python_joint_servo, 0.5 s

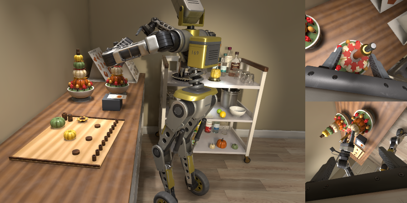R joints 86 25 -56 53 -66 96 -133, 557 -97 395, -12 75 -65, -26 -65 -71, 110. L joints 64 38 -65 106 41 -85 59, 547 154 223, 59 0 -81, 1 -100 0, 69. Torso joints 439. Base. Camera -742 1089 520, 66 -67 -34, -71 -71 4
right.servo_j([1.503, 0.441, -0.971, 0.922, -1.145, 1.676, -2.327])
right.gripper.move(0.110)
left.servo_j([1.111, 0.667, -1.128, 1.858, 0.712, -1.486, 1.038])
left.gripper.move(0.069)
torso.move(0.439)
base.move(0.000, 0.000, 0.000)

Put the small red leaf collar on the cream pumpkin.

left.gripper.move(0.092)
